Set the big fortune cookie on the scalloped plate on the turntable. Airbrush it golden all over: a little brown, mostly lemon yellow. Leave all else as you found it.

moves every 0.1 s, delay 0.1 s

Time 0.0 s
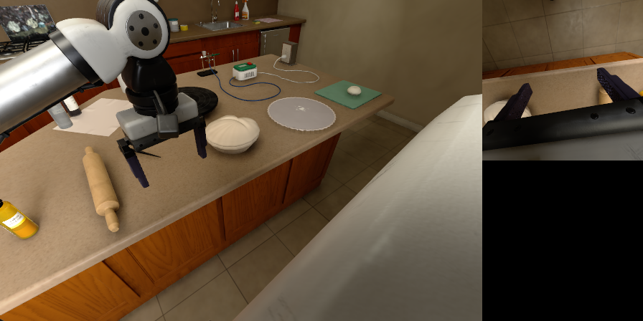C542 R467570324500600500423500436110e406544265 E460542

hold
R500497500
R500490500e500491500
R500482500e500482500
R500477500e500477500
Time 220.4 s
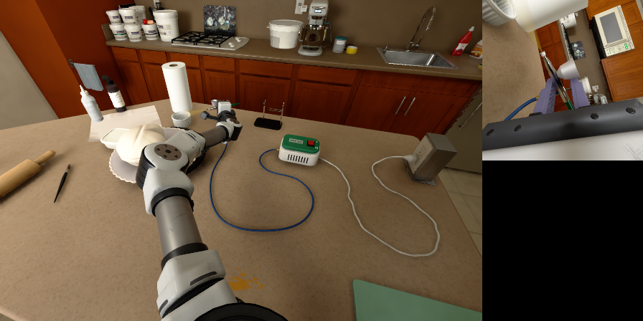C542 R473611465468510594508401513025e461576330 E500542

R458510509497483497500e525515510
R461510508498485497500
R468507506499490498500
R475506505
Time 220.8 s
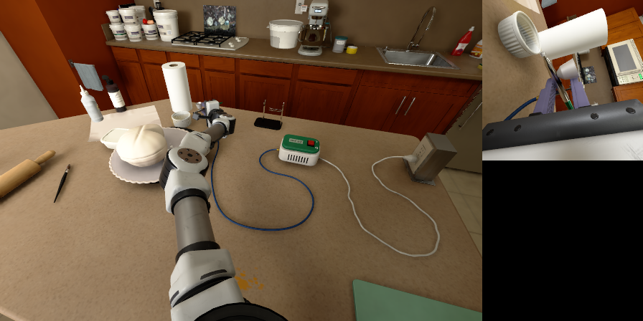C542 R455615469448515584500402518025e471583333 E500542

R485503503
hold
hold
hold
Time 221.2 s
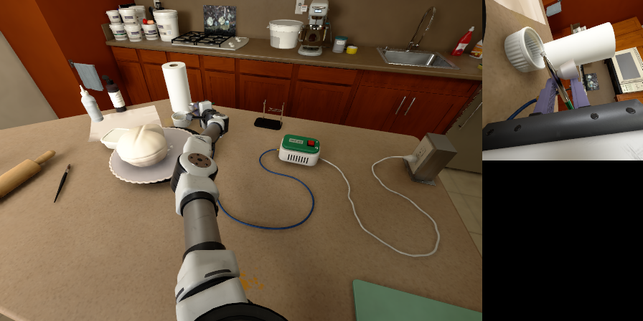C542 R450616470447515583500402518025e472585334 E500542

hold
R499499500500499499500
R497500494500492499500
R495501487500486500500
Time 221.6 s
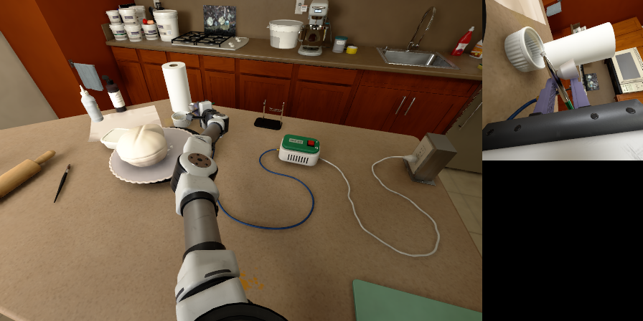C542 R450616470445516582499402518025e473585334 E500542

R496501482499486500500
R500500482499489500500
R508498482500497500500
R518499483500506500500e464479489
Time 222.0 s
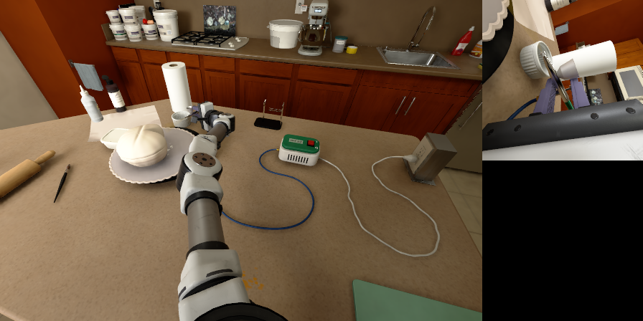C542 R449616463432516572496402518025e471584333 E500542

R520498482500510500500
R522499481500511500500
R522499482500511500500
R522500482500511500500
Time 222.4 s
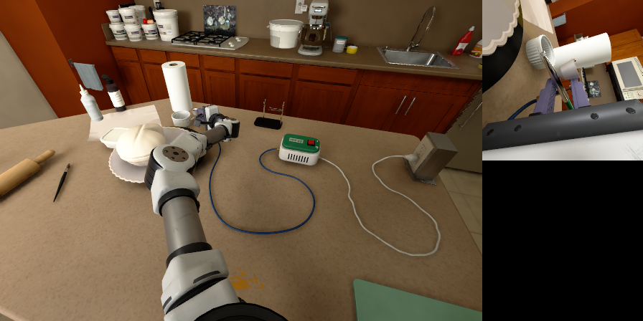C542 R458615455443516581498402518025e457575327 E500542

R520499482500509500500
R517500481500507500500e484489490
R510500482e489490493
R504501481
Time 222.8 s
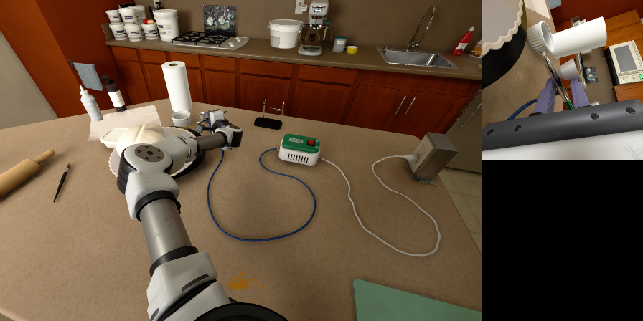C542 R466616447453516587500402518025e449571323 E500542

R505502477500503501500
R510500474500507501500
R515499469500511500500
R519499465500515500500e474484475
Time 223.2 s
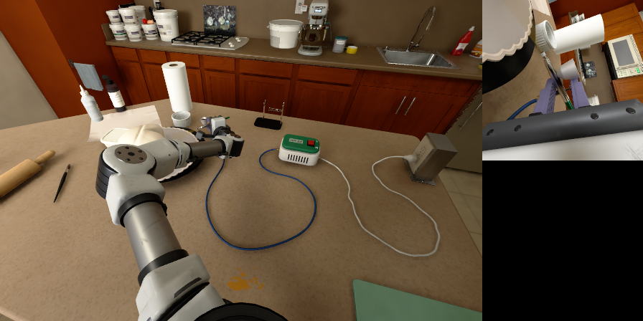C542 R468616438457516589502402518025e444569319 E500542

R520500463500517500500e474485473
R519500464500517500500e475488472
R515500465501515500500e478490473
R511500466501513500500
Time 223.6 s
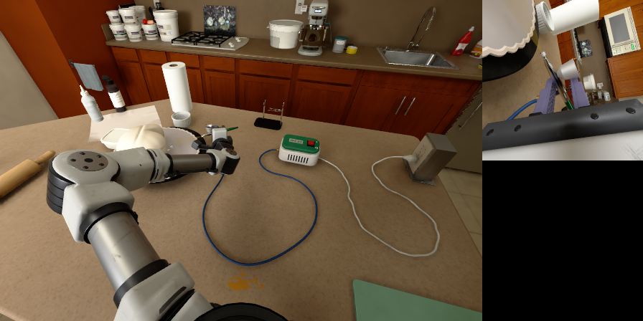C542 R476616423479516596505402518025e433563308 E500542

R509500468500511500500
R508500470500510500500
R506500473500508500500e487495479
R504501475500507500500e490493481
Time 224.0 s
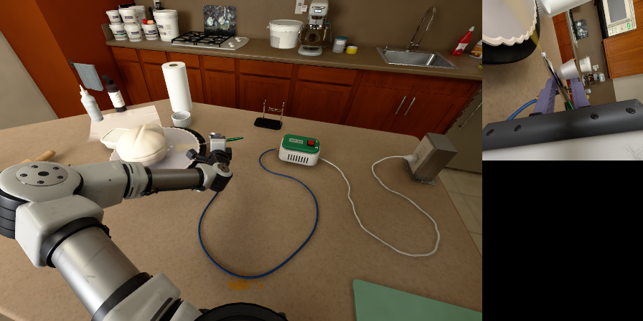C542 R480616407497516599508402516025e424560295 E500542

R503501477500507500500e490496481
R503500478500507500500
R502499477500507500500
R501500476500507500500
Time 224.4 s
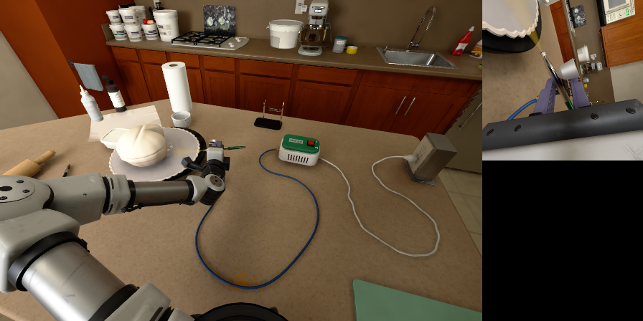C542 R482616397506516599510402515025e419558286 E500542

R498500476500507500500
R496501476500507500500e491498474
R495500475500507500500e491498471
R495500474500507500500e490500467
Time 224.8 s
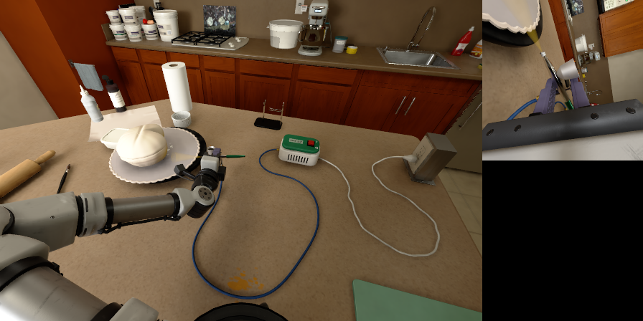C542 R481617386516516597511402514025e414558274 E500542

R493500475500507500500
R491500476500507500500
R488499476500508500500
R486499475501508500500
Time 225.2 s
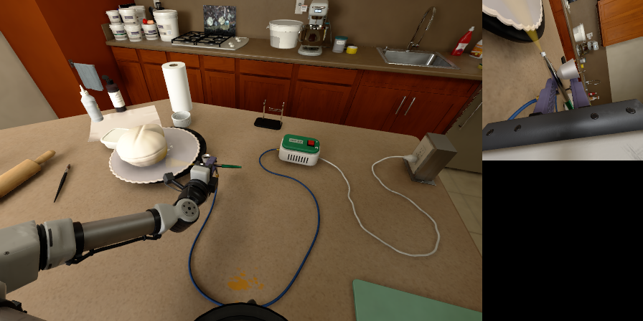C542 R478616377525516596513402513025e411559262 E500542

R484500475501508500500e494522448
R483500477500508499500
R482499482500507499500
R480498487500504500500
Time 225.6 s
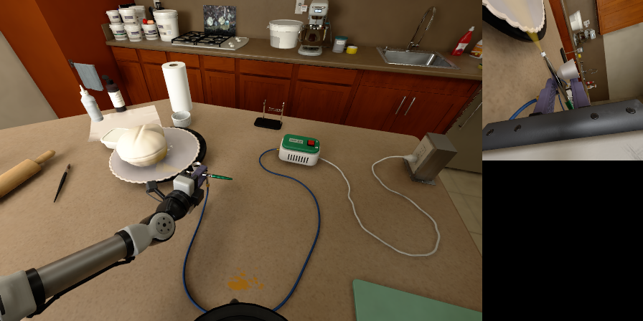C542 R470616365537516592514402511025e409573235 E500542

R479498489500503500500
R483497492499502499500
R491494498499498498500
R501490503498496498500e493440518
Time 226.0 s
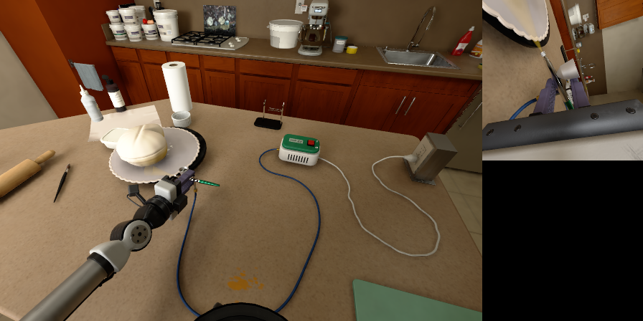C542 R463615362540516590514402511025e412590223 E500542

R505489505498495498500e494422527
R505489505498494498500e500436527
R504489505498494498500
R502493503498496498500
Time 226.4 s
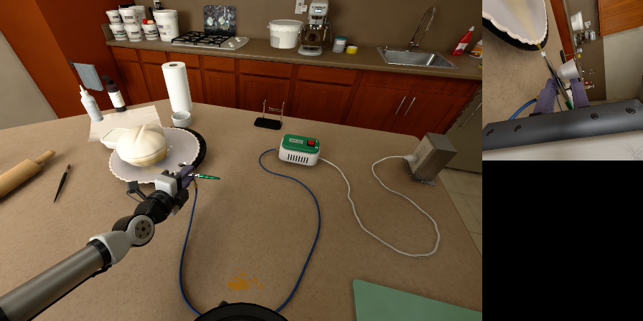C542 R464611364533517593509402515025e411560234 E500542

R501497501499498499500
hold
R500500500
hold
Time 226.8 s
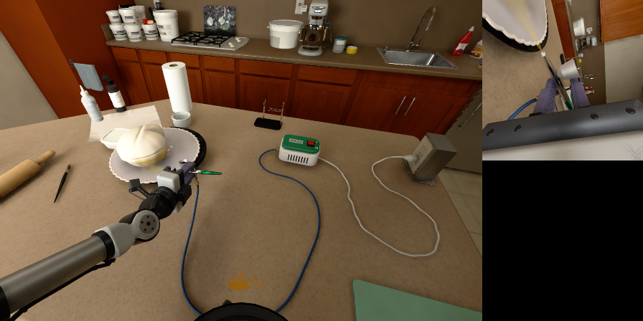C542 R464609364531518593508402517025e411557236 E500542

Re499508497
Re497521491
Re496529486
Re497532486
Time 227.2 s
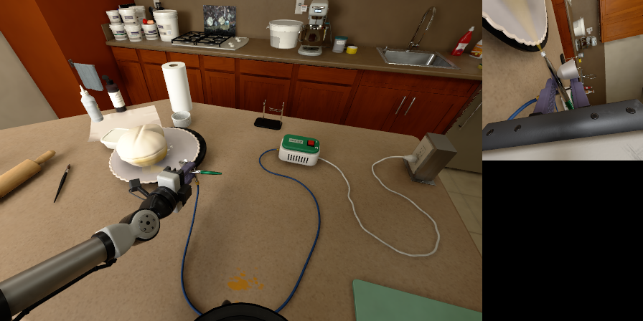C542 R464609364531518593508402517025e410564232 E500542

R500500500e498528489
Re499524491
Re500520494
Re500518494
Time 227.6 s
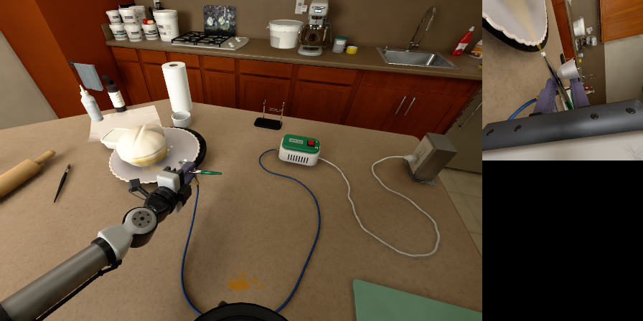C542 R464609364531518593508402517025e410574229 E500542

R500500499e501518494
Re501518493
Re501515495
Re501514496
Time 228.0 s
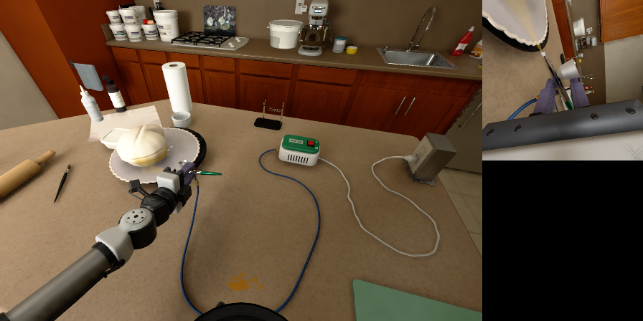C542 R464610364531518593507402516025e410582227 E500542

Re502517497
R506492500499503499500
R515480500497509496500
R524478504496510496500
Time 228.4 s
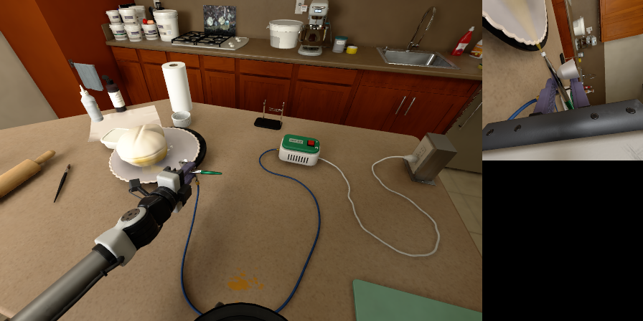C542 R466607364534519592507402517025e410579228 E500542

R529487510498506498500e495487524
R528496521500499499500e494518534
R523500534500490499500e496539548
R517500544500485500500
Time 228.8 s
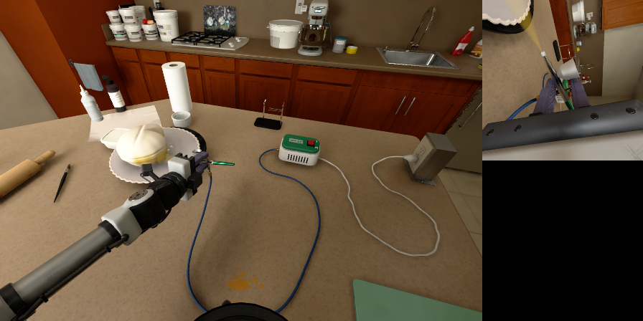C542 R476602369540520589505402520025e408578237 E500542

R512500548500483500500
R507499550500483500500
R502499551500483500500
R498499552500483500500
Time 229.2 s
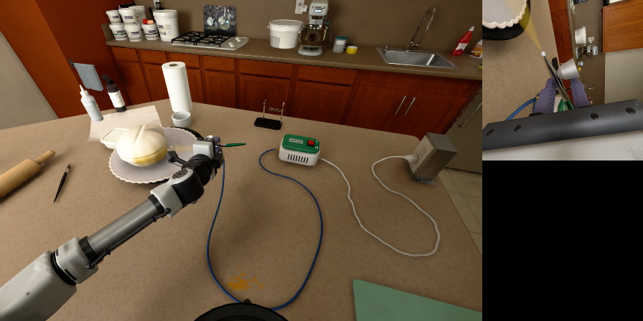C542 R482602391517520596500402521025e412595270 E500542

R494499553501483500500
R490498552501483500500
R487498551501483500500e526501549
R484498550501483500500
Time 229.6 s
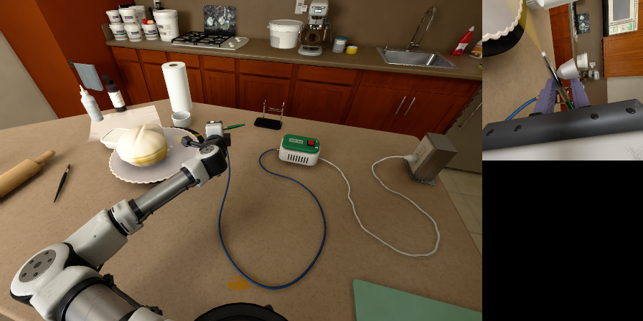C542 R481602411496520598495402520025e420598288 E500542

R480498549500483500500
R475499547500482499500
R471498545501482499500e530493536
R468498543501483500500
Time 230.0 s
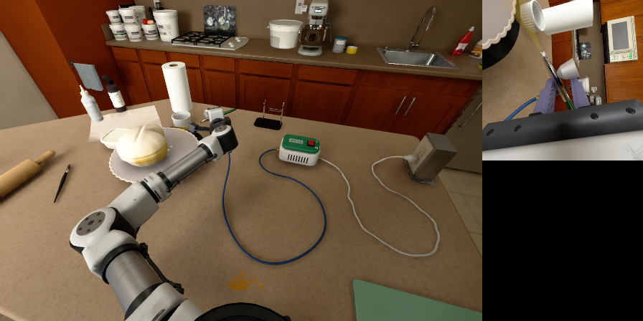C542 R472602434469521593489402518025e435597310 E500542

R465497541500483500500
R466495538501487499500
R469491534502493498500
R472483529504501497500
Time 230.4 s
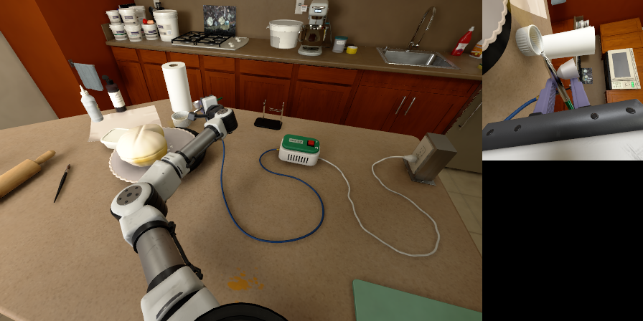C542 R459602452451521585485402515025e448593321 E500542

R476476526505509495500
R482478518505510495500
R490487508
hold
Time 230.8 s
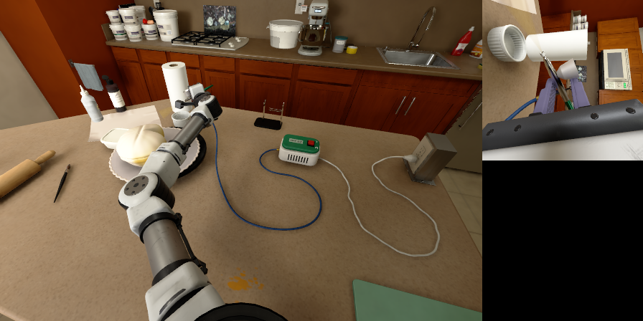C542 R451594462461519590480403512025e448590321 E500542

hold
hold
hold
hold
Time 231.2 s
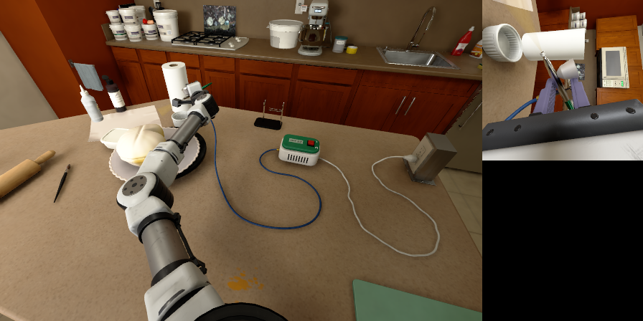C542 R450594462461519590480403511025e448590321 E500542

R499499500
hold
hold
hold
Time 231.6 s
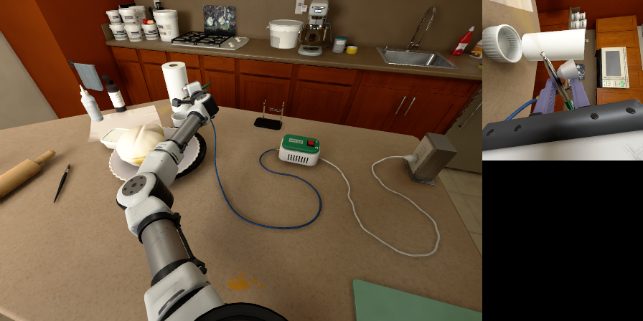C542 R450593462461519590480403511025e447590321 E500542

R506491481501497497500e487498491
R512483463503494495500e478502483
R513480456503493495500e478504481
R513484460503495495500e483504485
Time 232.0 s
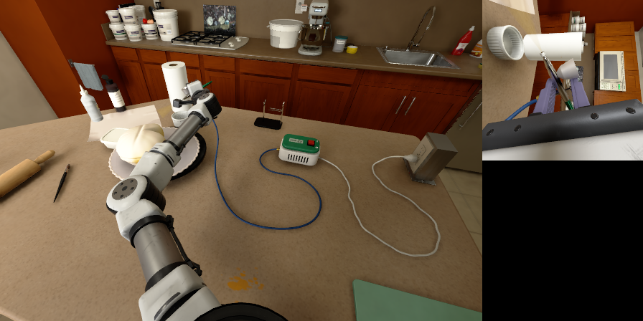C542 R453589452457518589475403507025e441590316 E500542

R514491469502500497500
R514497477501505499500
R515500480500508500500
R516500478500509501500
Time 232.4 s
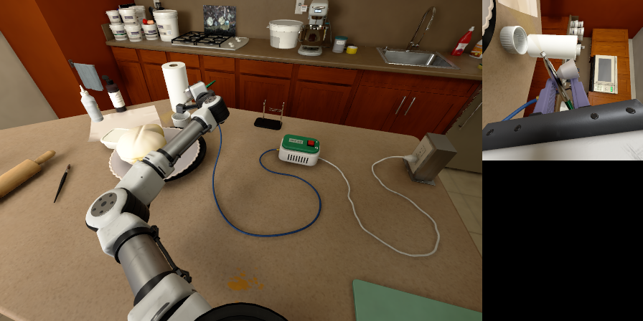C542 R459585439460517590471404506025e434593309 E500542

R521500472500513500500e479505475
R524501464500516500500e475504468
R523500458500518500500
R520500456500518500500
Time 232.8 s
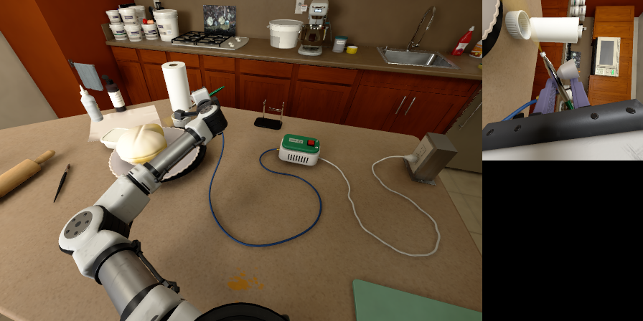C542 R468585426478517596474404511025e424595296 E500542

R516501454499518500500
R512501454499517500500e477497453
R508500457500516500500e479493452
R506500461500515500500
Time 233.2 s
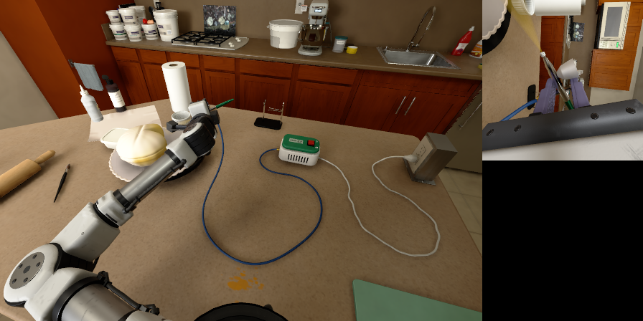C542 R474585406503518598477404518025e414595277 E500542

R504501464500513500500
R501500466500512500500
R499500468500511500500
R497500469500511500500
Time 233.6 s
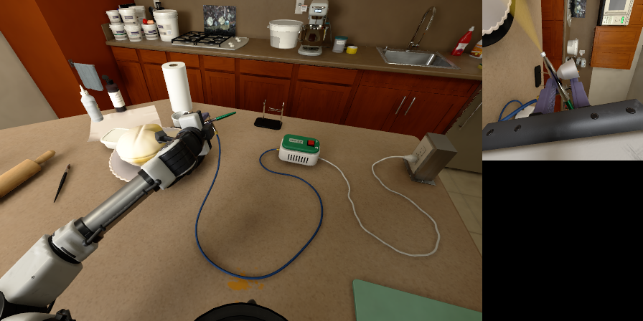C542 R474585391521517596481404521025e409591259 E500542

R494500470500511500500
R491500471499510500500
R488500473499509500500
R487500476500508500500
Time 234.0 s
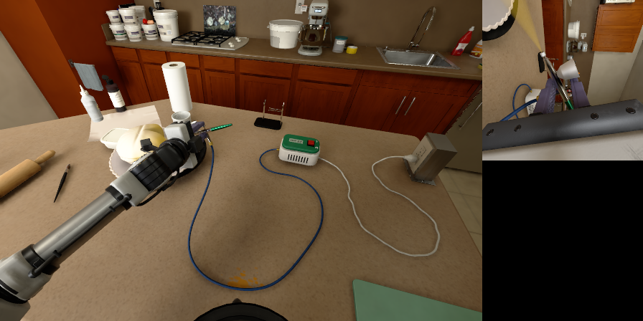C542 R471585378535518592484404524025e408575241 E500542

R486500479500506500500
R485499484500503499500
R485493493501496497500
R485487502501489495500
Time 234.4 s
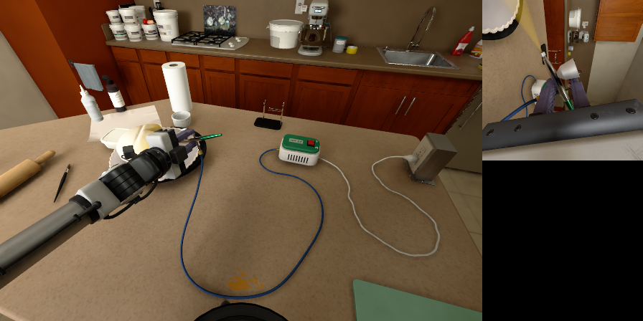C542 R466585370541517589486404525025e410562233 E500542

R485485506501485494500
R485486506502485494500
R490490504502490496500
hold
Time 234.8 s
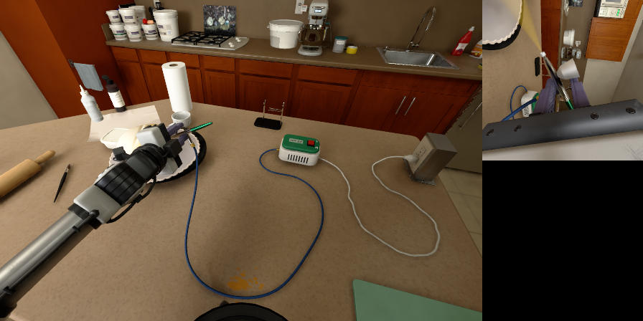C542 R459579372523512596472406519025e409586233 E500542

hold
hold
hold
hold
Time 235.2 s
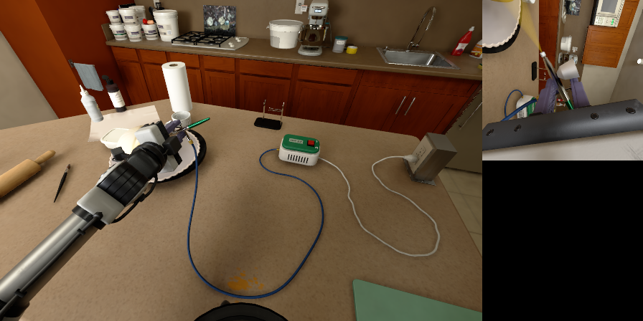C542 R459578373522512597472406518025e409587233 E500542

hold
R501500500
hold
hold
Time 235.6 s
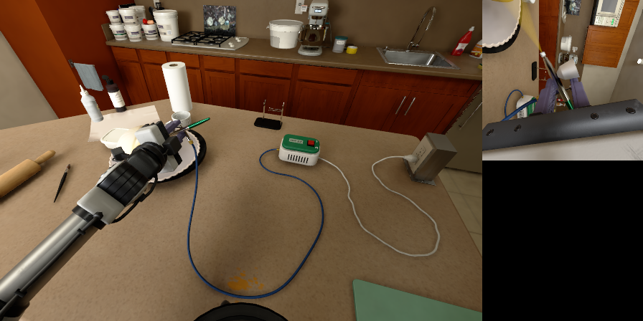C542 R459579373522512597472406518025e409587234 E500542

R500500500
hold
R498497508500499499500
R494490526501497496500
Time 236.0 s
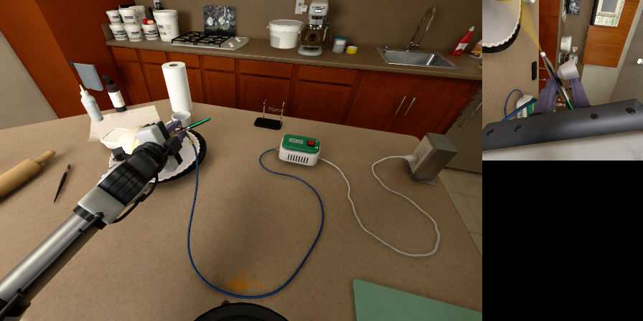C542 R459579373522512597472406518025e409587235 E500542

R492485541502495494500
R492484545502494494500
R495487538502494495500
R501492524501495497500
